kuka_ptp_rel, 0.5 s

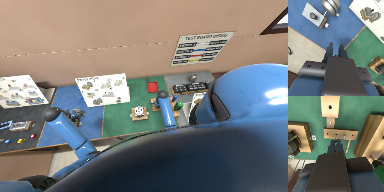R joints 13 -12 111 0 -98 -13, 353 -279 920, 1 0 -100, 0 -100 0, 8. L joints 21 5 116 2 -109 -8, 461 354 1048, 20 5 -98, 21 -98 0, 22. Torso joints 832. Base. Camera 91 -25 1740, 45 -19 -87, -39 -92 0

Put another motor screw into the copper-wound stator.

R: PTP_REL {A1 -15.46, A2 -1.82, A3 10.57, A4 0.01, A5 -8.69, A6 0.81}
R: GRIP(0.0)
